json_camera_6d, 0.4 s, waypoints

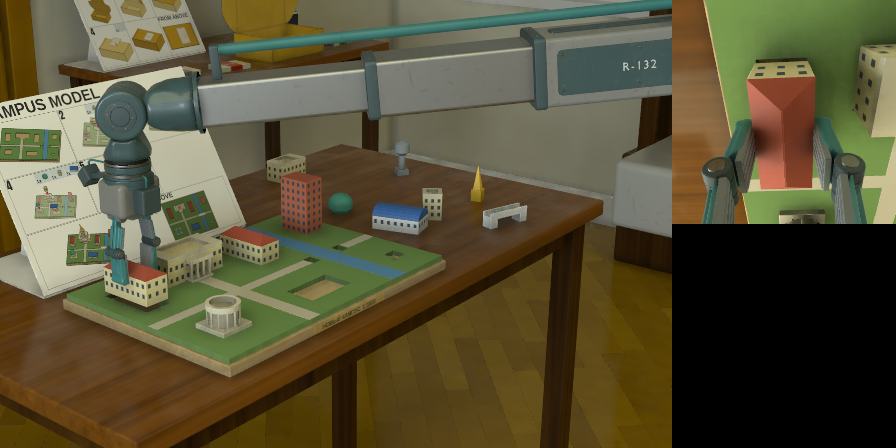R -283 63 1558, 0 94 33, 64 -25 72, 39. Base. Camera 646, 0 -94 -33
{"arm": {"position": [-0.283, 0.063, 1.558], "rotation": [-0.766, -0.211, 0.607, 0.642, -0.254, 0.723], "gripper": 0.039}, "base": [0.000, 0.000, 0.000]}

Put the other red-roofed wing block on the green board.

{"arm": {"position": [-0.283, 0.072, 1.562], "rotation": [-0.766, -0.212, 0.607, 0.643, -0.251, 0.724], "gripper": 0.029}, "base": [0.000, 0.000, 0.000]}
